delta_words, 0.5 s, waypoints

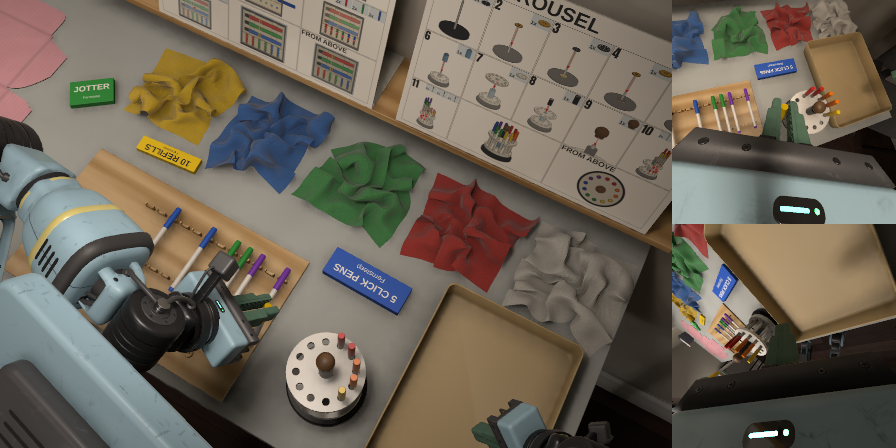R 201 993 141, -39 86 34, 44 50 -75, 0. L -95 906 291, 56 75 36, 54 0 -84, 10. Base. Camera 1163, 0 91 42, 100 0 0

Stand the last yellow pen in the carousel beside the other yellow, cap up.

R right 0 open 1 L right 76 down 14 near 99 tipaway 8 cw 7 tipright 16 close 10 B500500500
